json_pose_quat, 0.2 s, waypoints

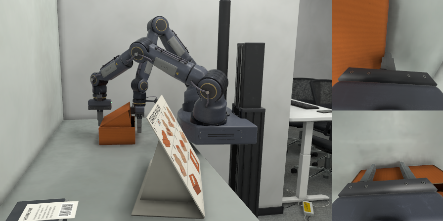R 369 -93 39, 1 0 -100, -4 100 0, 70. L 565 -86 69, 1 0 -100, 100 4 1, 0. Base. Camera 341 1423 422, -7 -98 -19, -100 7 1
{"right": {"position": [0.369, -0.093, 0.039], "rotation": [0.007, -0.019, 1.000, 0.000], "gripper": 0.070}, "left": {"position": [0.565, -0.086, 0.069], "rotation": [0.005, 0.692, 0.722, 0.003], "gripper": 0.000}, "base": [0.000, 0.000, 0.000]}

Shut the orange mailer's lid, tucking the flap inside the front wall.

{"right": {"position": [0.366, -0.093, 0.023], "rotation": [0.001, -0.018, 1.000, 0.001]}, "left": {"position": [0.562, -0.085, 0.066], "rotation": [0.002, 0.691, 0.723, 0.002]}, "base": [0.001, 0.001, 0.000]}
